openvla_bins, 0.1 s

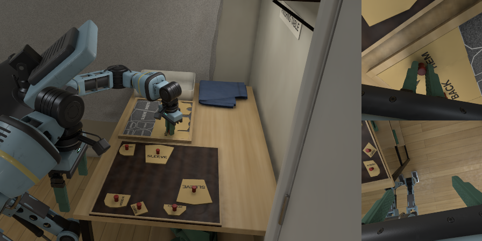R -244 153 742, -3 86 50, -7 50 -86, 110. L -48 47 1459, -3 79 61, -65 -48 59, 15. Base. Camera 809, 3 -86 -50

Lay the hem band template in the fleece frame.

128 128 128 128 128 128 255 127 129 128 128 128 128 0 128 128 128
